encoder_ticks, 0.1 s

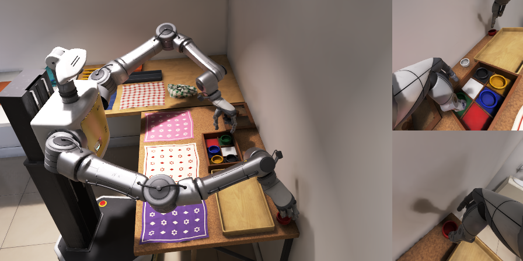R joints 76 37 -47 49 -144 80 -94, 875 -258 860, 23 15 -96, 53 -85 0, 40, tips 12 12 134, 16 89 136, 7 47 81, -11 43 71. L joints 99 67 -101 98 -88 38 -136, 650 156 893, -7 -18 -98, -97 25 3, 36, tips 13 -15 134, 16 -86 135, 7 -47 80, -11 -44 71. Torso joints 573. Base. Camera 641 -988 1805, -8 78 -63, 100 8 -4
2908,2464,1508,2605,406,2963,977,40,12,12,134,16,89,136,7,47,81,-11,43,71,3173,2808,903,3161,1041,2481,501,36,13,-15,134,16,-86,135,7,-47,80,-11,-44,71,573,0,0,2048

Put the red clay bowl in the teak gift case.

2911,2456,1503,2598,402,2967,976,40,13,12,134,16,90,136,7,47,81,-11,43,72,3192,2836,879,3156,1007,2509,547,36,13,-15,134,17,-87,135,7,-47,80,-11,-43,71,572,0,0,2048
